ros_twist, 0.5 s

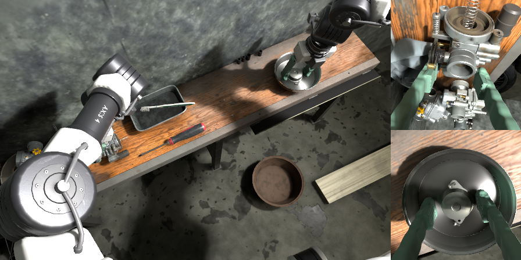R 751 -374 33, 13 0 -99, -25 -97 -4, 60. L 782 315 64, -1 50 -87, -100 -2 0, 55. Camera 421 102 805, 35 -11 -93, -42 -91 -5

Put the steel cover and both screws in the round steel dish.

right_twist: {linear: {x: -0.007, y: 0.005, z: 0.102}, angular: {x: 0.00, y: -0.06, z: 0.00}}
right_gripper: {position: 0.060}
left_twist: {linear: {x: -0.016, y: 0.000, z: 0.104}, angular: {x: -0.52, y: -0.12, z: -0.01}}
left_gripper: {position: 0.055}
